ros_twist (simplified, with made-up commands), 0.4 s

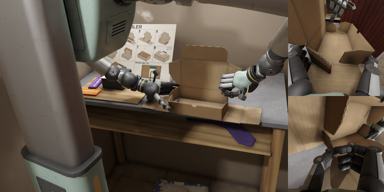R 494 -295 72, 27 65 -71, -35 75 56, 0, tips 0 1 144, 23 11 109, 0 11 108, -23 11 108. L 444 -91 36, 10 -96 -27, -99 -11 0, 126, tips 0 87 138, 23 -84 140, 0 -85 140, -23 -84 140. Base. Camera -510 -555 594, 75 49 -45, 51 -86 -9

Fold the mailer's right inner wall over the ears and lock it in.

right_twist: {linear: {x: 0.000, y: 0.000, z: 0.000}, angular: {x: 0.00, y: 0.00, z: 0.00}}
right_gripper: {position: 0.024}
right_thumb: {thumb_x: 0.000, thumb_y: -0.002, thumb_z: 0.000}
right_index: {index_x: 0.000, index_y: 0.000, index_z: 0.000}
right_middle: {middle_x: 0.000, middle_y: 0.000, middle_z: 0.000}
right_ring: {ring_x: 0.000, ring_y: 0.000, ring_z: 0.000}
left_twist: {linear: {x: 0.000, y: 0.000, z: 0.000}, angular: {x: 0.00, y: 0.00, z: 0.00}}
left_gripper: {position: 0.126}
left_thumb: {thumb_x: 0.000, thumb_y: -0.003, thumb_z: 0.002}
left_index: {index_x: 0.000, index_y: 0.000, index_z: 0.000}
left_middle: {middle_x: 0.000, middle_y: 0.000, middle_z: 0.000}
left_ring: {ring_x: 0.000, ring_y: 0.000, ring_z: 0.000}
cmd_vel: {linear: {x: 0.000, y: 0.000}, angular: {z: 0.000}}
